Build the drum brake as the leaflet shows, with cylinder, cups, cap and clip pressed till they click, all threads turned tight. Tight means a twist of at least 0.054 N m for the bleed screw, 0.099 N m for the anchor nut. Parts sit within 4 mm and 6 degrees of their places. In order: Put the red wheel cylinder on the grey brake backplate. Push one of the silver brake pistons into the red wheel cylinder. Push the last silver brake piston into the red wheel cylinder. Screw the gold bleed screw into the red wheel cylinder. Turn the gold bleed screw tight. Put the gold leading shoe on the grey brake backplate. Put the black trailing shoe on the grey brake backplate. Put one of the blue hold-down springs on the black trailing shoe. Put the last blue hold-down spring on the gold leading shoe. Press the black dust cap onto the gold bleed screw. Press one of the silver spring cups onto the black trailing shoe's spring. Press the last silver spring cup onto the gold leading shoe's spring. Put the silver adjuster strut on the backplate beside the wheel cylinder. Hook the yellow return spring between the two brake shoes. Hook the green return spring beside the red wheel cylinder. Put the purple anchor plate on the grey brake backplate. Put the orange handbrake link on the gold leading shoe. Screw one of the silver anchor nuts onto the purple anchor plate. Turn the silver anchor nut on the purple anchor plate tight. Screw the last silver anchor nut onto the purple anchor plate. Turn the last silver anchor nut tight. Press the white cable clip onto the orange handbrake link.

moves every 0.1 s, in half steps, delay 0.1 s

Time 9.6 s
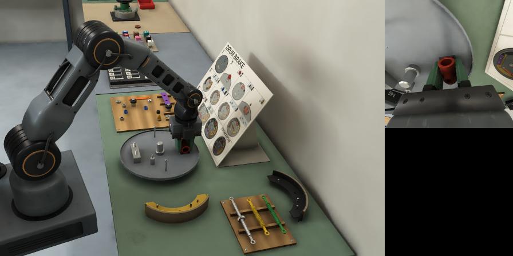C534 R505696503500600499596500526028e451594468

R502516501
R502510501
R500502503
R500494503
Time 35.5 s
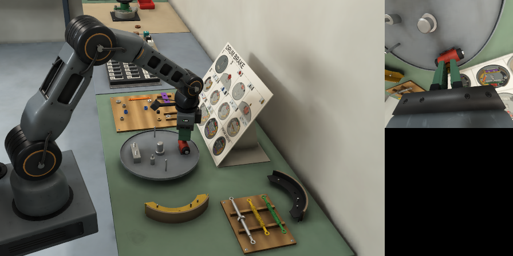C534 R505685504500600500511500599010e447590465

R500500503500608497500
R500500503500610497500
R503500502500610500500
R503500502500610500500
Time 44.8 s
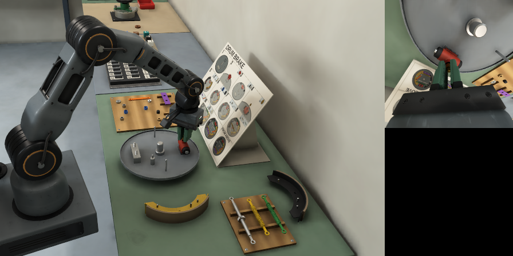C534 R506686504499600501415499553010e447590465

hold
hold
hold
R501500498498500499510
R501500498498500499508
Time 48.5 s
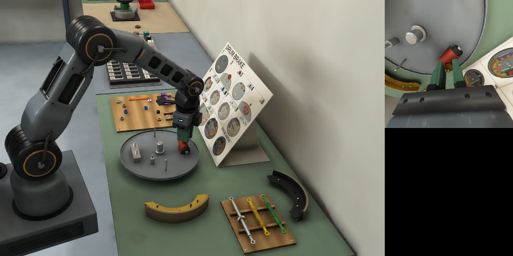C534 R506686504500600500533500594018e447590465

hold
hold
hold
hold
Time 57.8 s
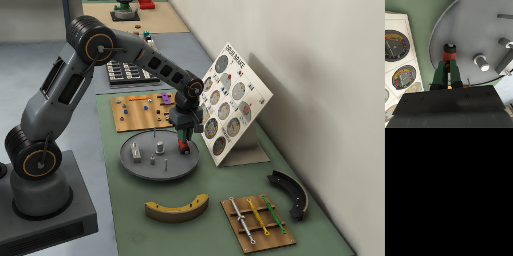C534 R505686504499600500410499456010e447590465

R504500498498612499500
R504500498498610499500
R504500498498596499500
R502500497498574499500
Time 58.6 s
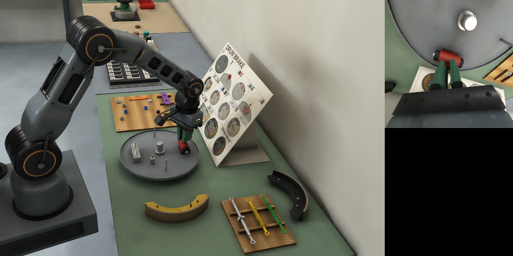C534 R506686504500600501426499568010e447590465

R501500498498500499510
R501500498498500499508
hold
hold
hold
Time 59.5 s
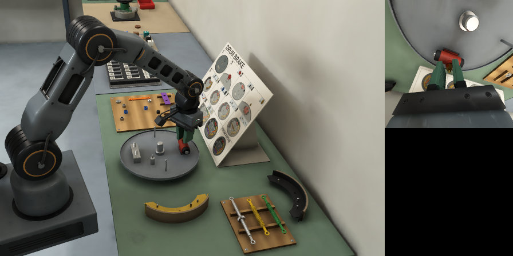C534 R506686504500600500423500564018e447590465

R500500500502404501500
R500500500502392501500
R500500500500390500500
R500500500500390500500
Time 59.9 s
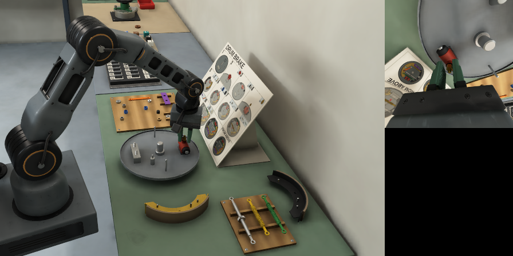C534 R506686504500600500400500501018e447590465

R500498500500388503500
R500498500500388503500
R500500500500390500500
R500502500500390500500
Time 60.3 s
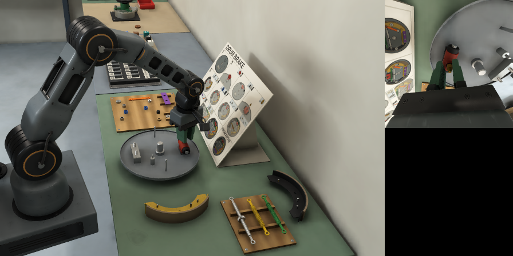C534 R506686504499600500434499425018e447590465

R500500500502388501500
R500500500502390501500
R500500500500390500500
R500500500500388500500
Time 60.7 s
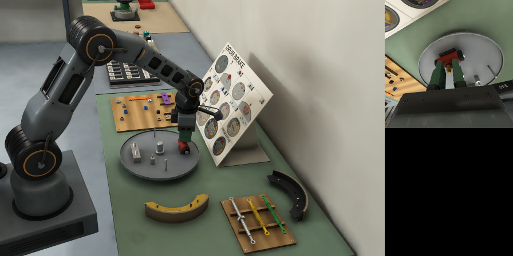C534 R506686504500600500502500400018e447590465

R500500500499390502500
R500500500499390502500
R500500500502390501500
R500500500502388501500
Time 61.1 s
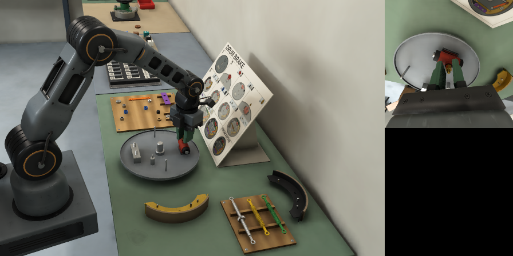C534 R506686504500600499583500444018e447590465

R501500498500390500500
R500500500500390500500
R500500500500390500500
R500498500500388500500
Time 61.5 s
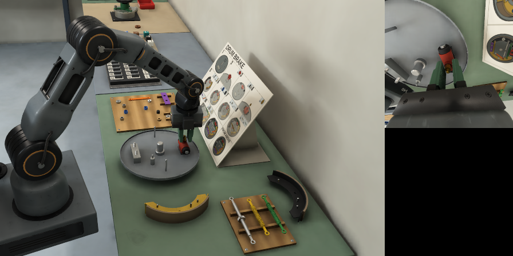C534 R506686504500600500597500525018e447590465

R500500500500388500500
R500500500502398501500
R500500500500414503500
R500500500500442500482
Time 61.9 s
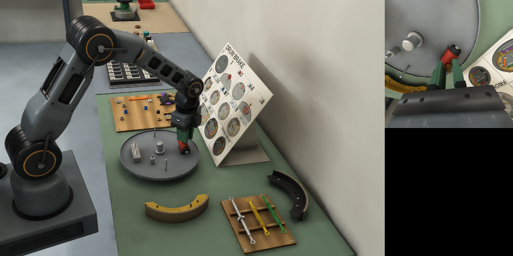C534 R506686504500600500547500588018e447590465

R500500500500474500500
hold
hold
hold
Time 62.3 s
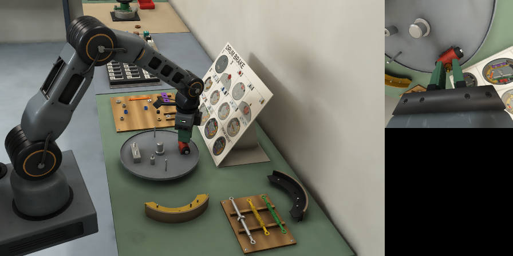C534 R506686504500600500522500598016e447590465

hold
R499500502500518500500
R500500500500548500500
R500500500498578499500
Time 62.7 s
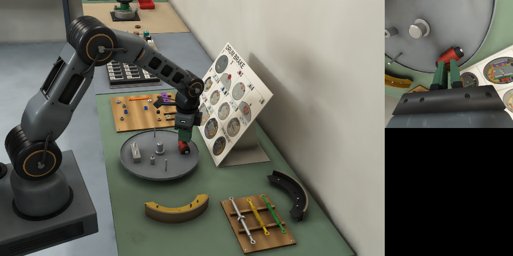C534 R506686504500600500527500596010e447590465

R500500503498600499500
R500500503501610498500
R500500503500614497500
R500500503498614499500
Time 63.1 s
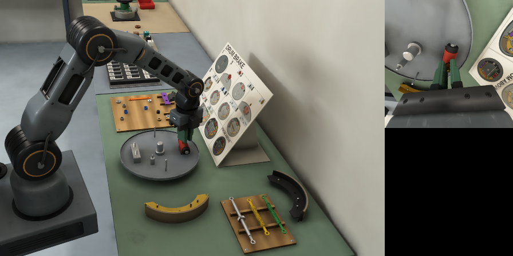C534 R506686503500600500583500555010e447590465

R502500504500614500500
R502500504501614498500
R503500502500614497500
R503500502500614497500
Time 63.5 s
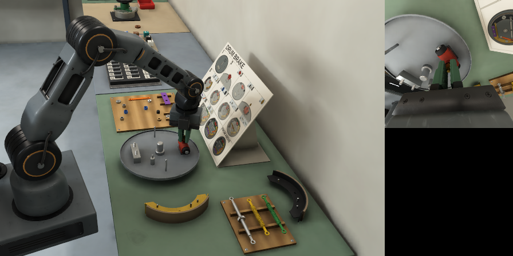C534 R505686503499600500596500472010e447590465

R505500504500616497500
R505500504501614498500
R506500502501614498500
R506500502500614497500
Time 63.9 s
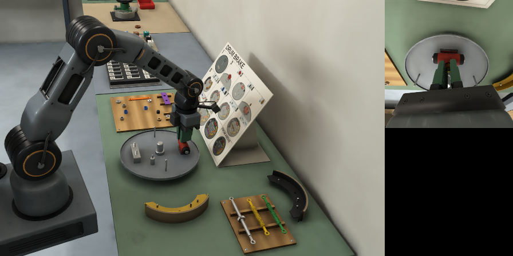C534 R505686503499600499549500413010e447590465

R507500500500616497500
R506500499500614497500
R506500499498614499500
R506500499498606499500
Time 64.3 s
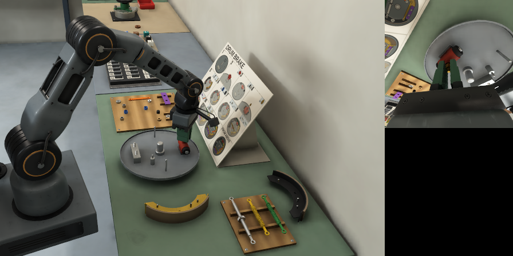C534 R505686504499600500454500411010e447590465

R507500498500590497500
R505500496500562497500
R504500498498530499500
hold
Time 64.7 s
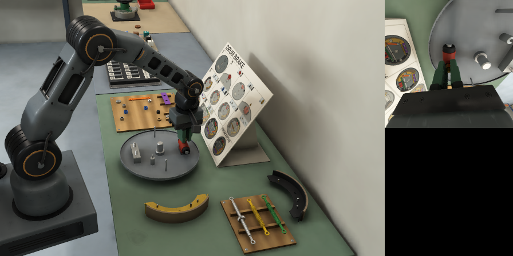C534 R505686504500600500410500457010e447590465

hold
R503500500500500500510
R503500500500500500507
hold
hold
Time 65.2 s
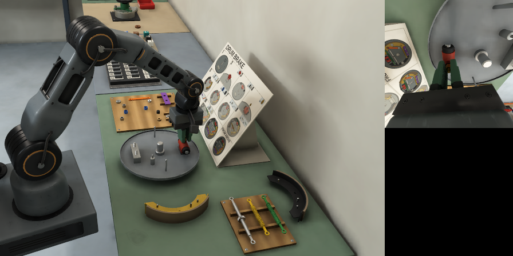C534 R505686504499600500408499460011e447590465

hold
hold
R500496500
R501478498
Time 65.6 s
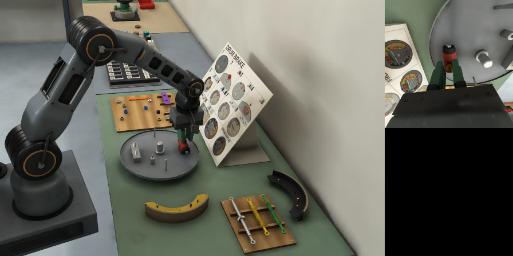C534 R506686504499600500408499460018e447590465

R500460490500494500538
R499452452500470500500
R499458412500446500500
R499478387500432500500
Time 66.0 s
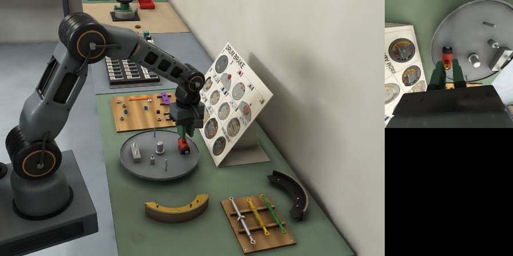C534 R506678496500600500416500446018e444587461

R497500380500426500500
R496514378499424502500
R496522378499424502500
R498530379499424502500
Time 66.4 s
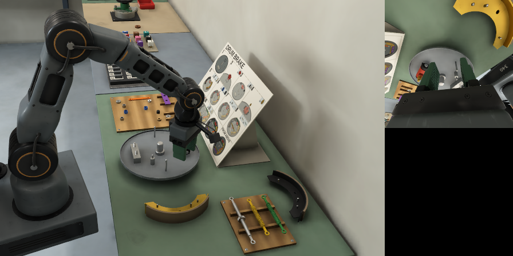C534 R505677474500600500451500413046e438582450

R498534382500428500500
R499542384500430500500
R497548393499434502500
R498546429499456502500
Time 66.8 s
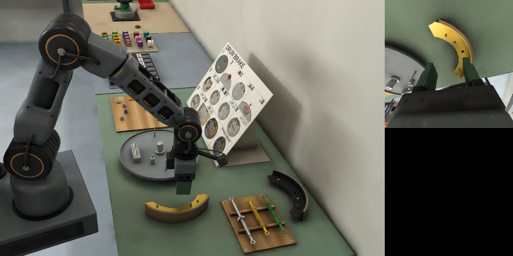C534 R505685447500600500505500400056e439582443

R500540467500478500500
R500526490
R501510496
hold
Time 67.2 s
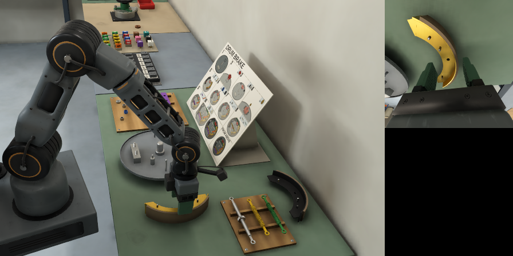C534 R504693438499600500527501404056e444584440

hold
hold
R500512500
R500526500
R498538499
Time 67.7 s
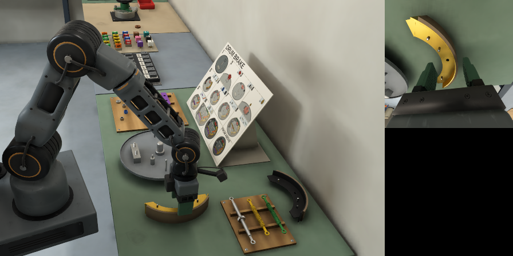C534 R504694437500600500527500404056e445585440

R497540500
R498532499
R500520500
R500510500
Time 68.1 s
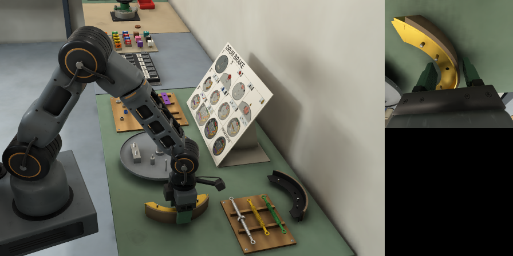C534 R504702437499600500526500404056e451588439

hold
hold
R500498500500500500473
hold
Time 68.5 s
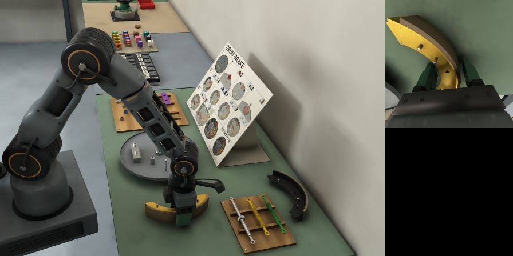C534 R504703437499600500526500404056e451588439

hold
hold
hold
hold
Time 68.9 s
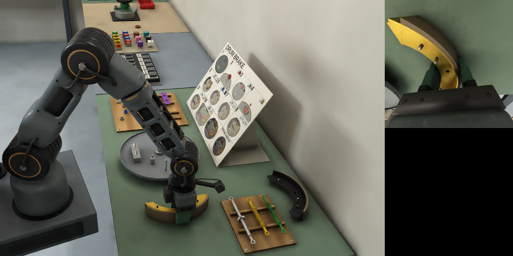C534 R504703437499600500526500404040e451588439

hold
hold
R500484500
R499468504
R493448530
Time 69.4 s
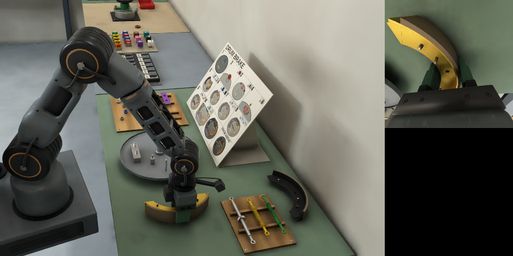C534 R504701437499600500526500404040e450588439

R485434556
R478438576
R474450585500500500500
R473460592
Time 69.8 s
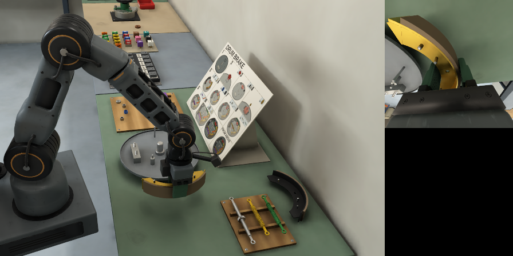C534 R501690448500600500526500404040e440583443

R473468597499500502500
R471478596
R474490588
R484508555
